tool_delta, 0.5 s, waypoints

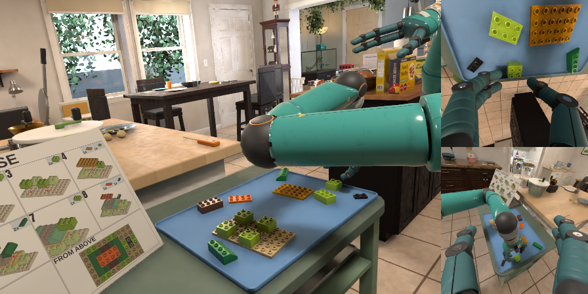R 373 9 762, -91 37 -17, -25 -18 95, 126, tips 0 -75 146, 12 74 147, -12 74 147. L 286 311 793, -2 96 29, -64 -24 73, 41, tips 0 30 145, 12 -29 147, -12 -29 146. Base. Camera 1182, -3 27 96, 99 10 0

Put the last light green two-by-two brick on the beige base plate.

R500500500 L499505539532518501501t500500500i500500500m500501500
